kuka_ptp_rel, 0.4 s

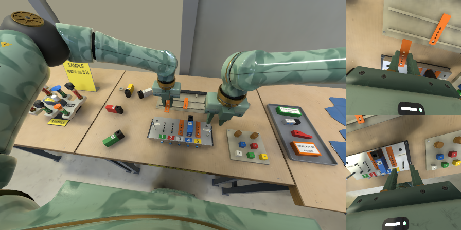R joints 112 35 -105 122 122 -93 113, 400 -115 138, 1 1 -100, 0 -100 -1, 34. L joints 109 18 -116 90 122 -80 90, 511 80 75, 1 0 -100, -1 -100 0, 21. Torso joints 292. Base. Camera 156 9 497, 57 7 -82, 13 -99 0

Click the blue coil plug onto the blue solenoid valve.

R: PTP_REL {A1 0.02, A2 16.26, A3 -2.28, A4 7.59, A5 -2.35, A6 -2.01, A7 -7.80}
L: PTP_REL {A1 3.89, A2 -0.31, A3 -0.40, A4 10.37, A5 -0.76, A6 1.31, A7 9.28}
L: GRIP(0.0)
